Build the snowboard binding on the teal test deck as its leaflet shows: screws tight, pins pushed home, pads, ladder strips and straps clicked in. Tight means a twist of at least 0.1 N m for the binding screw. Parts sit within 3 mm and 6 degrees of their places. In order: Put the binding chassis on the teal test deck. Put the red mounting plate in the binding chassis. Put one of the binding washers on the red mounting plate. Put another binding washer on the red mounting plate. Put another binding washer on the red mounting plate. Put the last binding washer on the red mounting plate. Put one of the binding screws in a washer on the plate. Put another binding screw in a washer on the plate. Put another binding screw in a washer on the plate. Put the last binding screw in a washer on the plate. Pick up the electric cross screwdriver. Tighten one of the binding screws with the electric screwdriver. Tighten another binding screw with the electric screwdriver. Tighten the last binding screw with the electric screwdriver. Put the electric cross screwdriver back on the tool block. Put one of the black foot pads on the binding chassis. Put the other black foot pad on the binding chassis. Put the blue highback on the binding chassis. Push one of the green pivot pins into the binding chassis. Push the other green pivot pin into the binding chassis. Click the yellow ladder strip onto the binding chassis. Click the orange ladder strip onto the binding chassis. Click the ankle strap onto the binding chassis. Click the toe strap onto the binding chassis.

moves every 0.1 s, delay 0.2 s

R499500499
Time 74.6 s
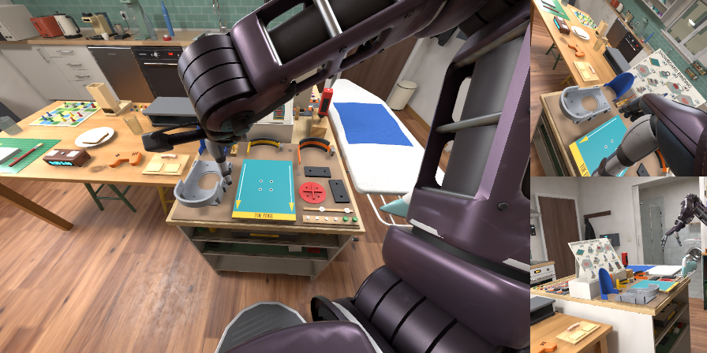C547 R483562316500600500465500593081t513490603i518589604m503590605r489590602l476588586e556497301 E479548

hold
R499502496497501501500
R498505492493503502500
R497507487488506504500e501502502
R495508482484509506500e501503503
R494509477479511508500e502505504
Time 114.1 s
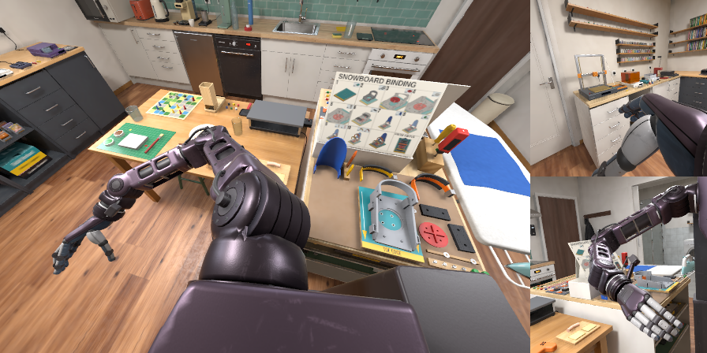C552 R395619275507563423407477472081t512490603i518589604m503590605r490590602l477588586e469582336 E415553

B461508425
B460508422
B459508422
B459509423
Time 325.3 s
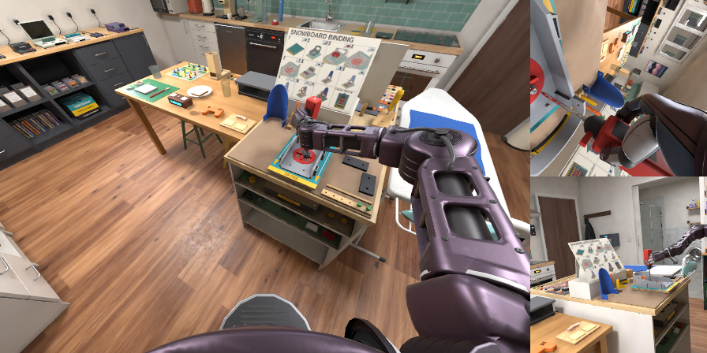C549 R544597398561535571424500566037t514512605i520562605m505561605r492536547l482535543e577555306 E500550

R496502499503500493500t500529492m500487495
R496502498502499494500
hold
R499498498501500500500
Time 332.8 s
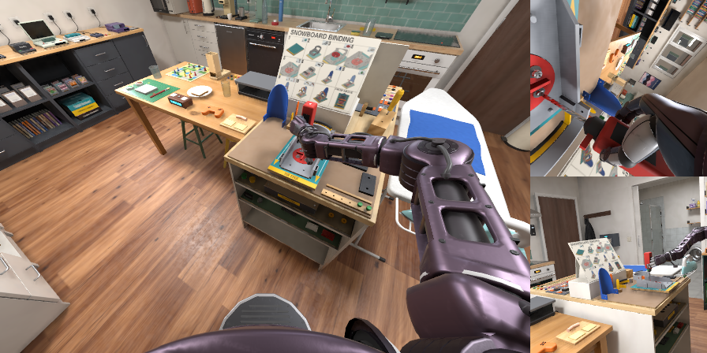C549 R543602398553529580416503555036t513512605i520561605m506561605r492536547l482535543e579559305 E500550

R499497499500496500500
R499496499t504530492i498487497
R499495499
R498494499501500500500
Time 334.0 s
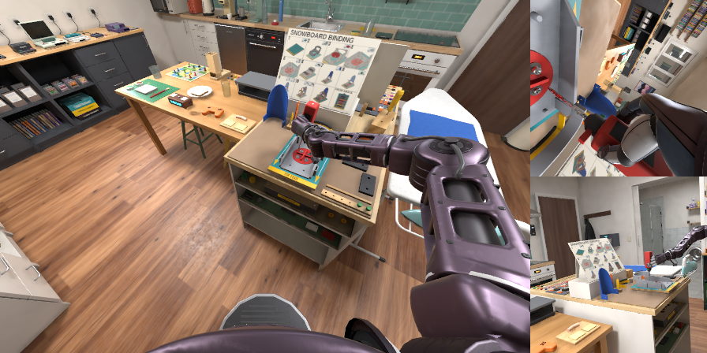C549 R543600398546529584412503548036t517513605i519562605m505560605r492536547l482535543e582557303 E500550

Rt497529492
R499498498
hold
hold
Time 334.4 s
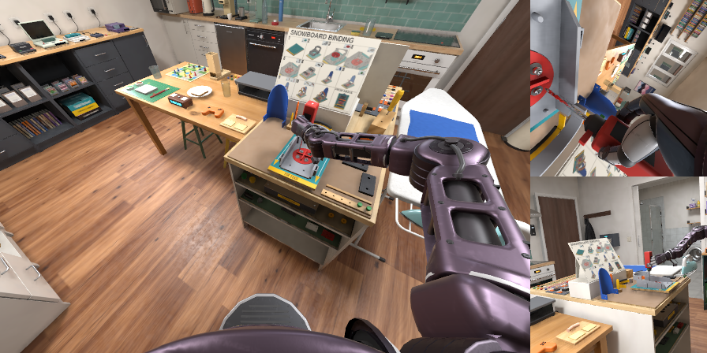C549 R543601397546529584412503548036t515513605i519562605m505561605r492536547l482535543e582558303 E500550

R499493499t498528492i500487497
R499488498
R500489492500503500500
R502493487500506500500
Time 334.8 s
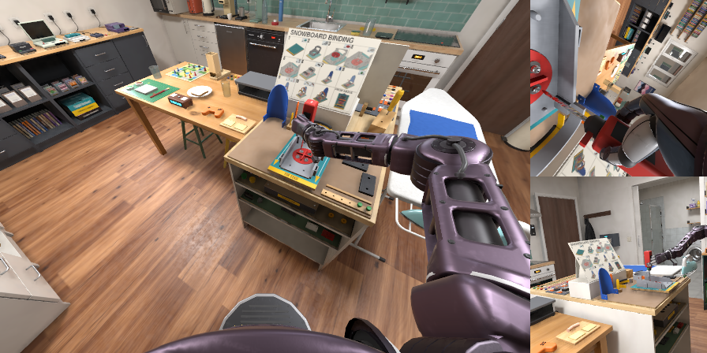C549 R543599397546529584412503547036t514513605i520562605m506561605r492536547l482535543e583557303 E500550

R504495482501508501500
R504497480501509501500
R504498479500510501500
R504498480500510500500
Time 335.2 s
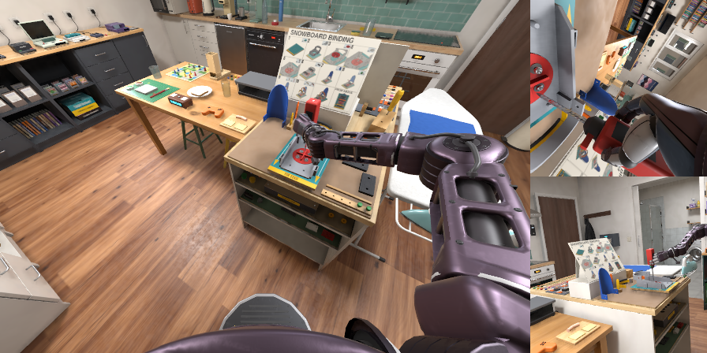C549 R545596392553529579417502555036t512513605i521562605m506562605r492536547l482535543e585555301 E500550

R502500485501507500500
R501502491501504500500t502528492m499485495
R500502496500502500500
hold
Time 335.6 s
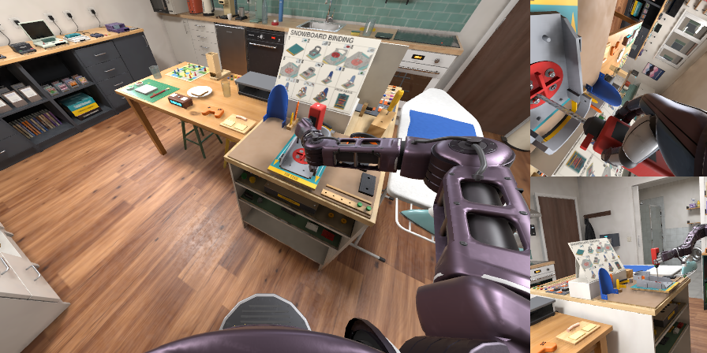C549 R547597385562529573424501564036t512513605i521562605m506562605r492536547l482535543e587555300 E500550

hold
hold
R497501497
R495503496t503528492i498487497
R496503497e497501502
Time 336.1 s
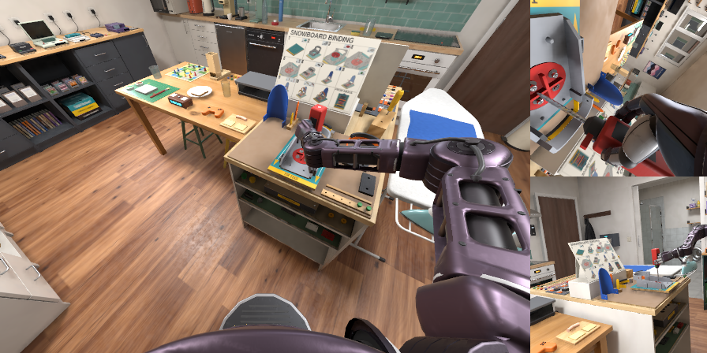C549 R547597384563529572424501565036t512513605i521562605m506562605r492536547l482535543e587556300 E500550

R498502500e497500502
R500501502e497500502
R500501502
R500501501
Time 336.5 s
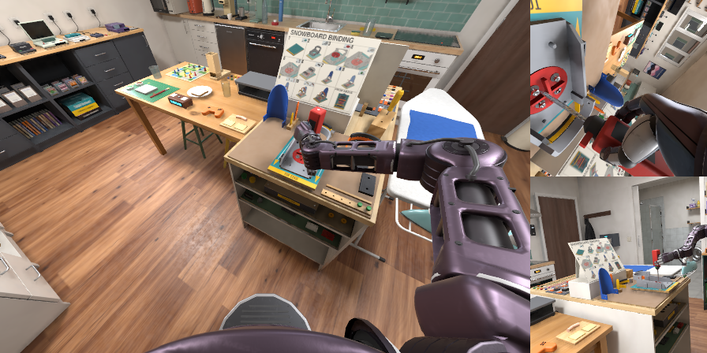C549 R546599384563529572424502565036t514513605i521562605m506562605r492536547l482535543e586556301 E500550

R499500501
hold
R499500499
R499501499
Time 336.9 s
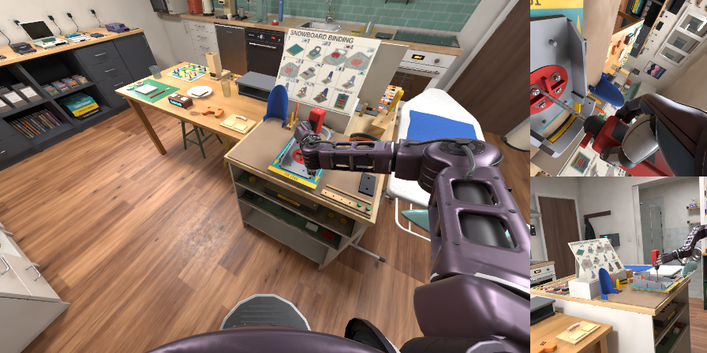C549 R547600385563529572424501565036t514513605i521562605m506562605r492536547l482535543e585557301 E500550

R499503499
hold
hold
hold
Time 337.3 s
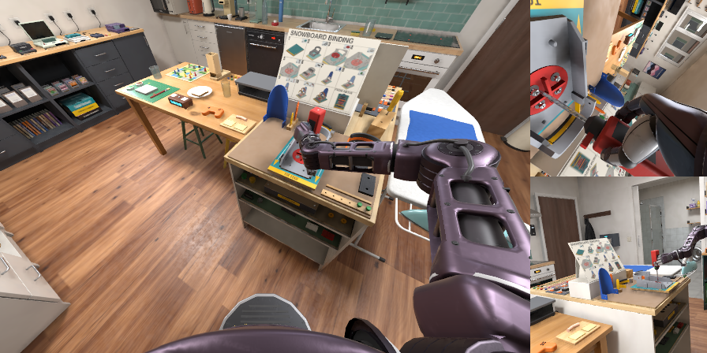C549 R547600386563529572424501565036t512513604i521562605m505562605r492536547l482535543e585557302 E500550

hold
hold
hold
R500499499
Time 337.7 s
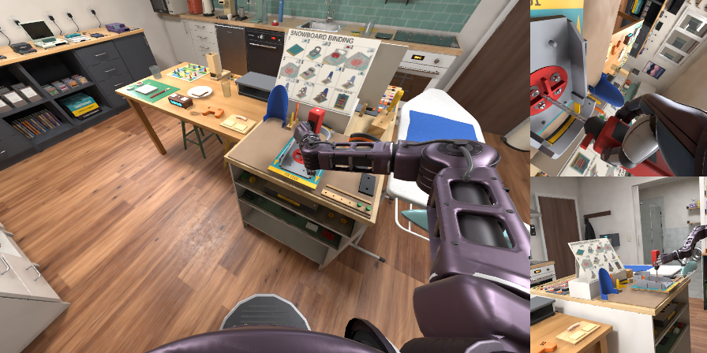C549 R547601386563529572424501565036t512513604i521562605m505562605r492536547l482535543e585557302 E500550

R500496499
R499493499
R499491498
R499493498
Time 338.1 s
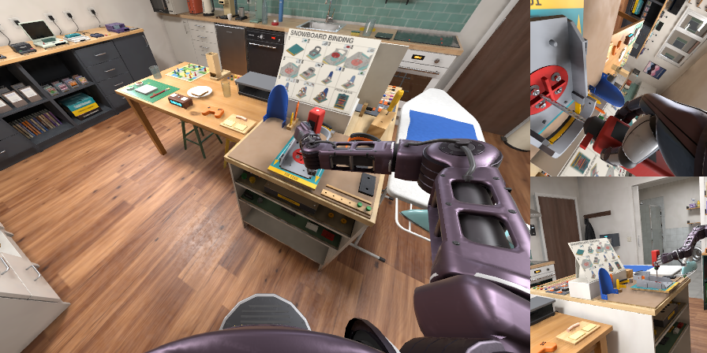C549 R547600385563530572424502565036t514513605i521562605m506562605r492536547l482535543e585557301 E500550

hold
hold
hold
R501499495
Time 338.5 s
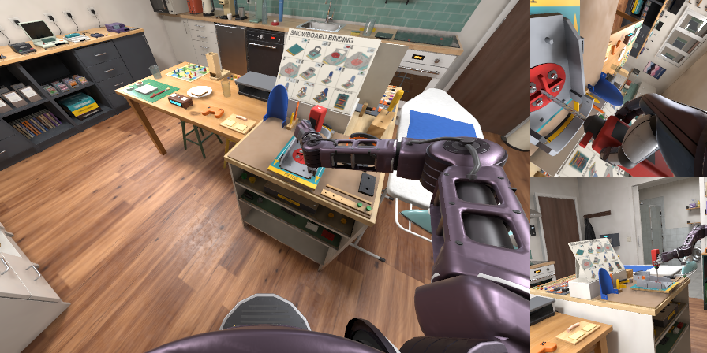C549 R547598385563529572424501565036t514513605i521562605m506561605r492536547l482535543e586556301 E500550

R502500493
R502501495
R500501499
R499501502
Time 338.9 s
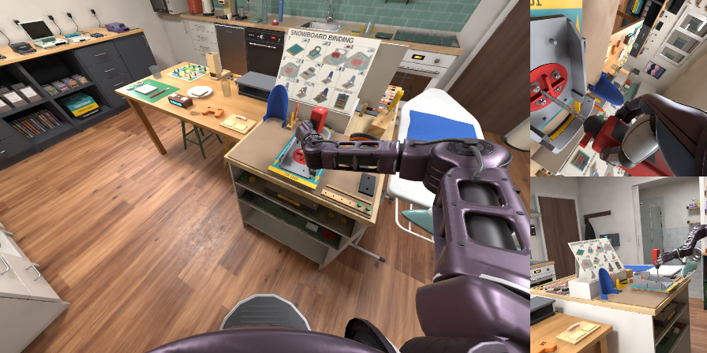C549 R548599384563529572424501565036t514513605i521562605m506561605r492536547l482535543e587556300 E500550

R499501502
R499500501
hold
hold
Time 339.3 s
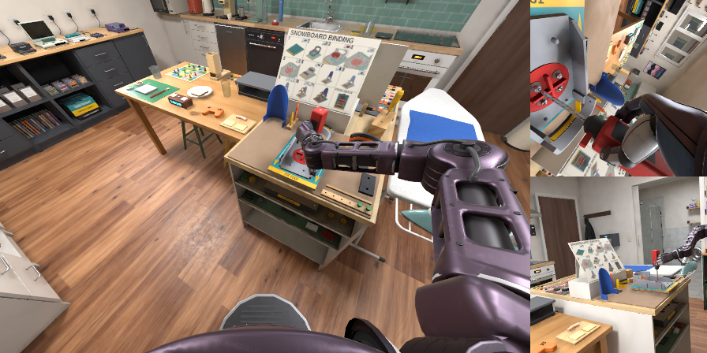C549 R548600385563529572424502565036t514513605i521562605m506561605r492536547l482535543e587557300 E500550

R499499499
R499501499
R499503498
R499502498
hold
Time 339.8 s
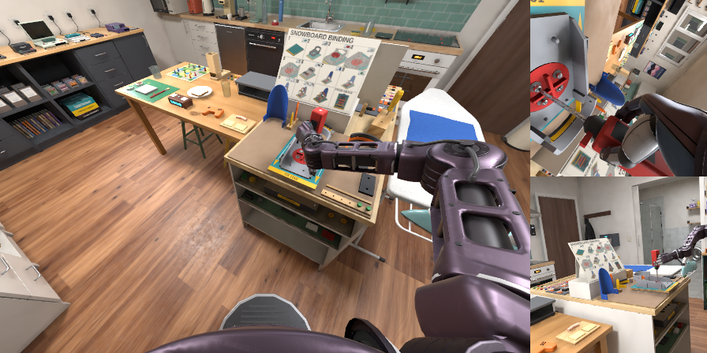C549 R548600385563529572424501565036t514513605i521562605m506561605r492536547l482535543e586557301 E500550

hold
R499502500
hold
R500503500
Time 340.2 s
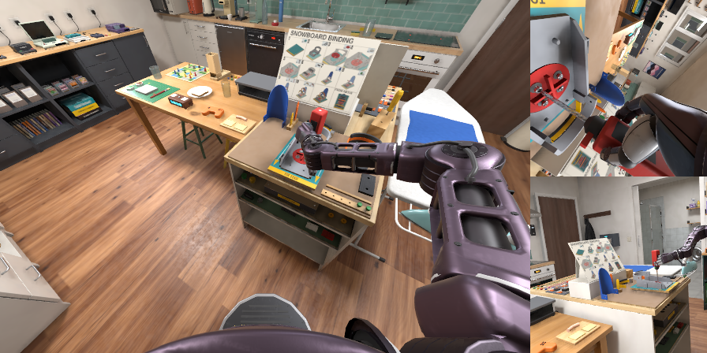C549 R548600385563529572424501565036t513513604i521562605m505561605r492536547l482535543e586558301 E500550

R500504500
R500505499
R500506499
hold
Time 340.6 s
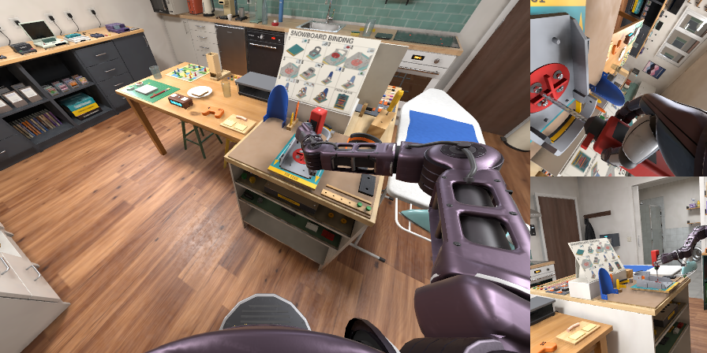C549 R548601386563529572424501565036t512513604i520562605m505562605r492536547l482535543e586558301 E500550

Rt506528493
hold
R500505499
hold
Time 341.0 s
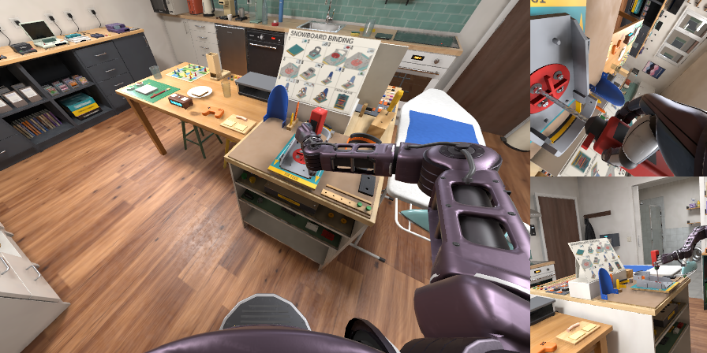C549 R548601386563529572424501565036t512513604i520562605m505561605r492536547l482535543e586558301 E500550

hold
hold
R500505500
hold
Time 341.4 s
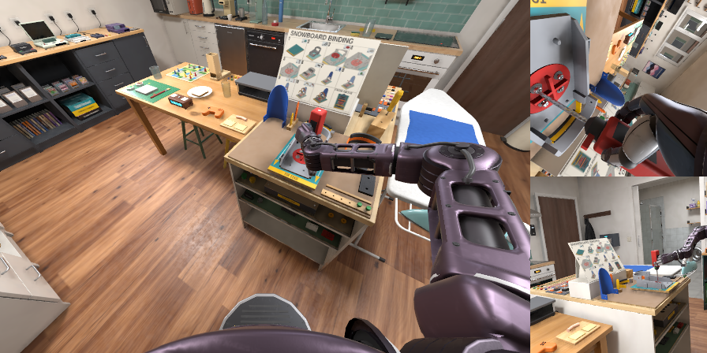C549 R548601386563529572424501565036t511513604i520562605m505562605r492536547l482535543e586558301 E500550

R500505499
hold
R500506499
hold
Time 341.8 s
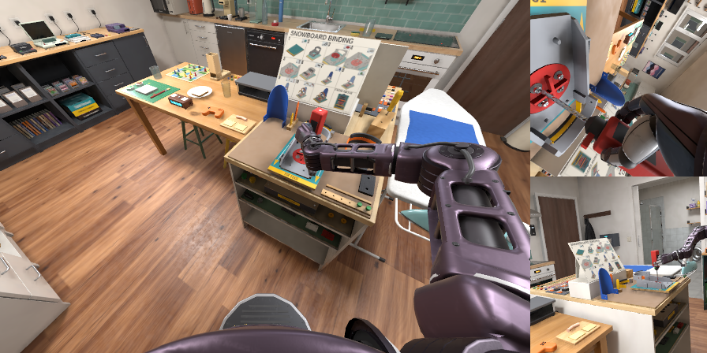C549 R548601386563529572424501565036t512513604i520562605m505561605r492536547l482535543e586559301 E500550

hold
Rt507529492i498487497
hold
hold
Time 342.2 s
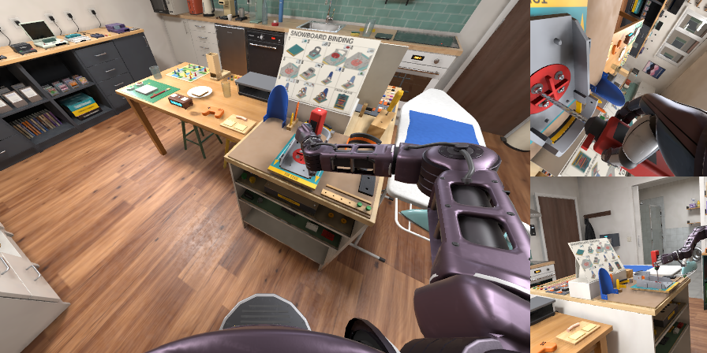C549 R548601386563529572424501565036t511513604i520562605m505561605r492536547l482535543e586559301 E500550

R499506499
hold
hold
hold
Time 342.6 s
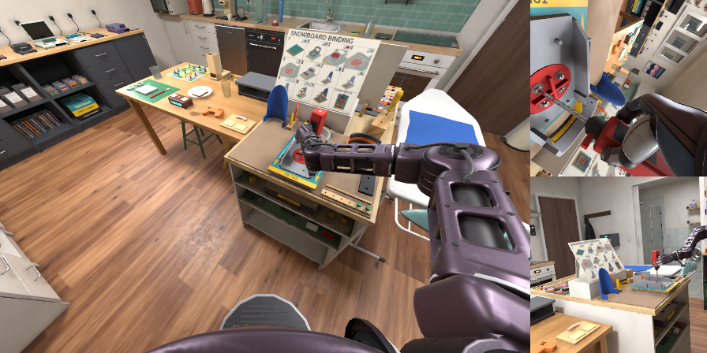C549 R548602386563529572424501565036t512513604i519562605m505561605r492536547l482535543e586559301 E500550

hold
hold
R500505499
hold
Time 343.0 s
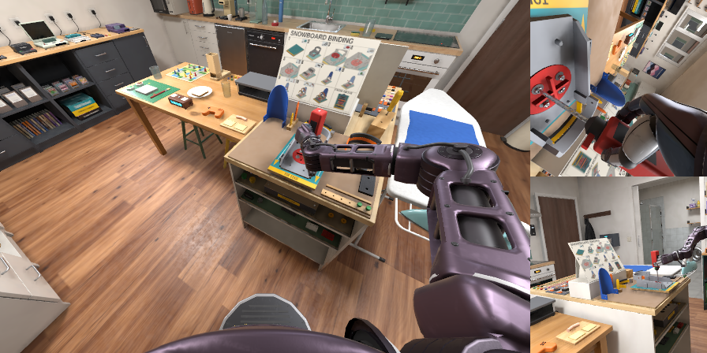C549 R548602386563529572424501565036t512513604i519562605m505561605r492536547l482535543e586559301 E500550

hold
hold
hold
R500506500
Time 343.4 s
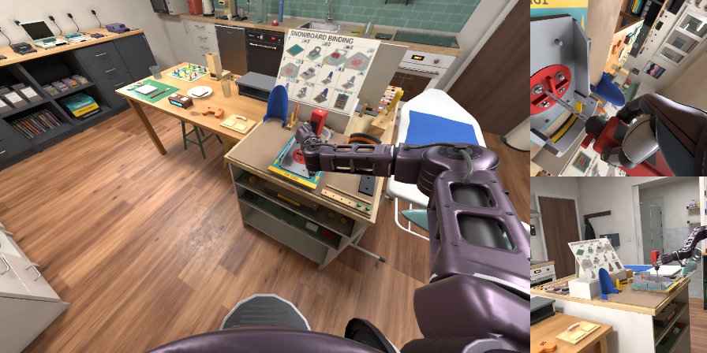C549 R548602386563529572424501565036t513513604i519562605m505561605r492536547l482535543e586559301 E500550

hold
hold
hold
R499506499
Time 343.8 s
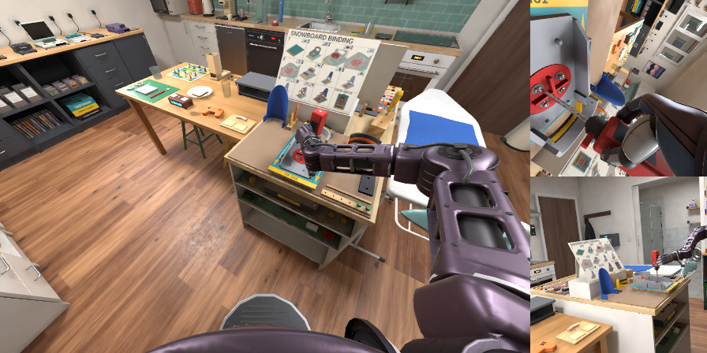C549 R548602386563529572424501565036t513513604i519562605m505561605r492536547l482535543e586559302 E500550

hold
hold
hold
hold
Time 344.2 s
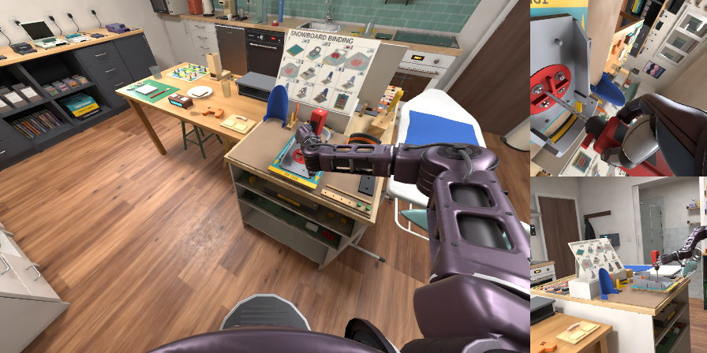C549 R548602386563528572424501565036t512513604i519562605m505561605r492536547l482535543e586559302 E500550

R500507499
hold
hold
hold
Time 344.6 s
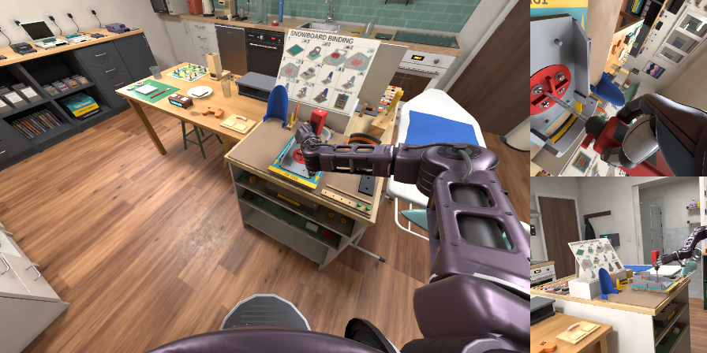C549 R548602386563528572424501565036t512513604i519562605m505561605r492536547l482535543e586559302 E500550

hold
hold
hold
hold
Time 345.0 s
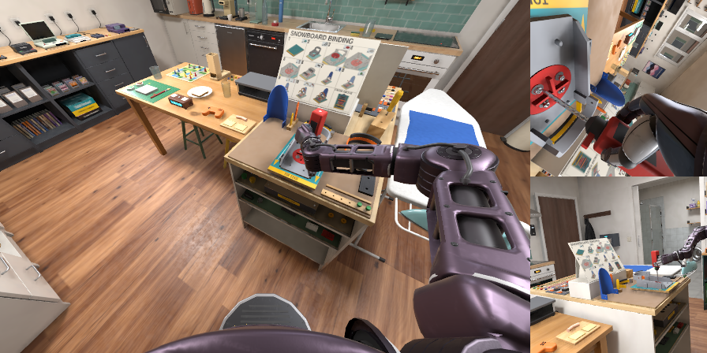C549 R548602386563528572424501565036t512513604i519562605m505561605r492536547l482535543e586559302 E500550

hold
R500507500
hold
hold
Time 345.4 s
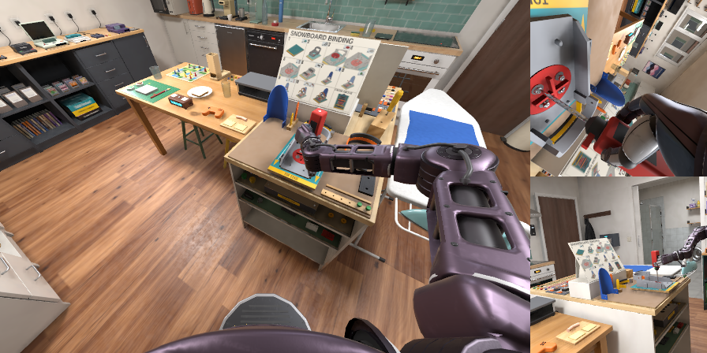C549 R548602386563528572424501565036t512513604i519562605m505561605r492536547l482535543e586559302 E500550

R500507499
hold
hold
hold
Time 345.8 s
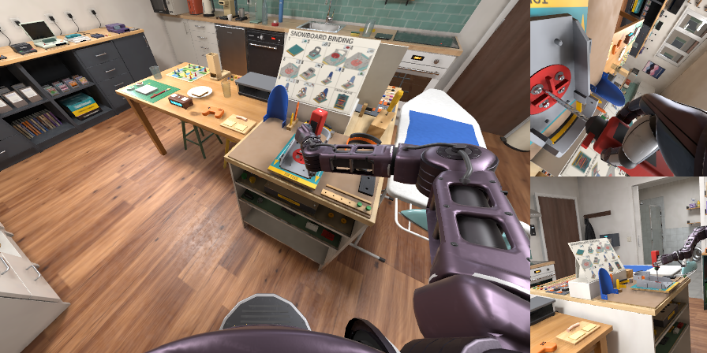C549 R548602386563528572424501565036t512513604i519562605m505561605r492536547l482535543e586559302 E500550

R500508500i500488497m500485494
hold
hold
hold
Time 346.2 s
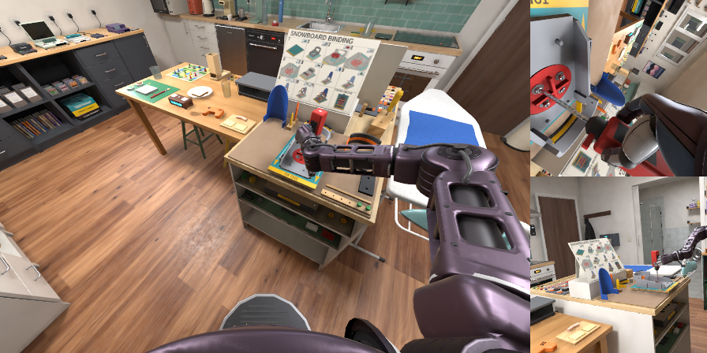C549 R548602386563528572424501565036t512513604i519562605m505561605r492536547l482535543e586559302 E500550

hold
R500508499
hold
hold
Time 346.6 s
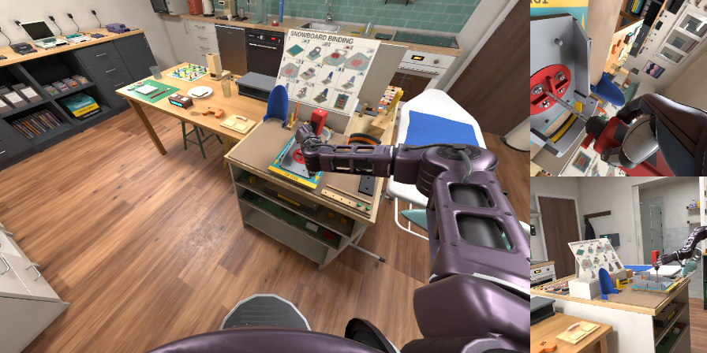C549 R548602386563528572424500565036t512512604i519562605m505561605r492536547l482535543e586559302 E500550

R500508500
hold
hold
hold
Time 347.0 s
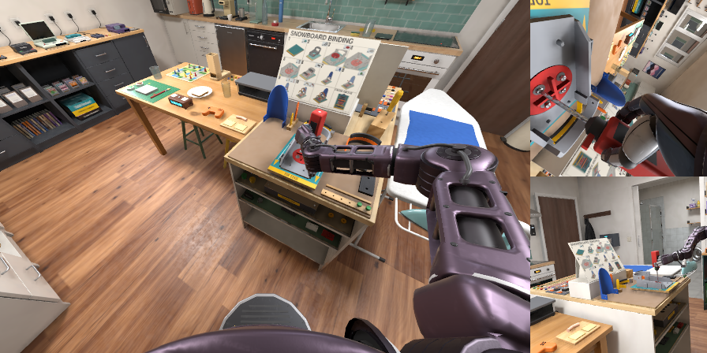C549 R548603386563529572424501565036t512512604i519561605m505561605r492536547l482535543e586559302 E500550

hold
Ri500490498m499487495
R499506500
Ri500493499m500489497
